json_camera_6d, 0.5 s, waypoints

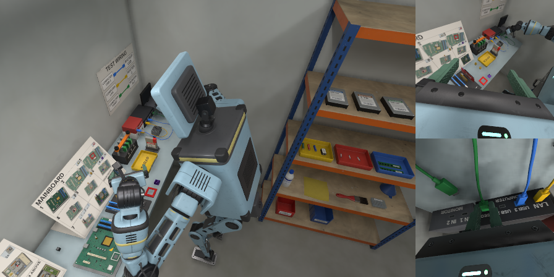R -398 -199 1751, -60 46 66, -23 69 -69, 19. L -316 132 921, -32 -25 91, 94 -23 26, 110. Base. Camera 1174, 5 -70 -72
{"right": {"position": [-0.398, -0.199, 1.751], "rotation": [0.766, 0.565, 0.306, -0.232, 0.688, -0.688], "gripper": 0.019}, "left": {"position": [-0.316, 0.132, 0.921], "rotation": [-0.143, -0.941, -0.307, 0.937, -0.228, 0.263], "gripper": 0.110}, "base": [0.000, 0.000, 0.000]}

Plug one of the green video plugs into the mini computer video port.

{"right": {"position": [-0.399, -0.198, 1.752], "rotation": [0.761, 0.568, 0.314, -0.233, 0.691, -0.685], "gripper": 0.000}, "left": {"position": [-0.317, 0.132, 0.922], "rotation": [-0.144, -0.941, -0.307, 0.937, -0.229, 0.262], "gripper": 0.110}, "base": [0.000, 0.000, 0.001]}
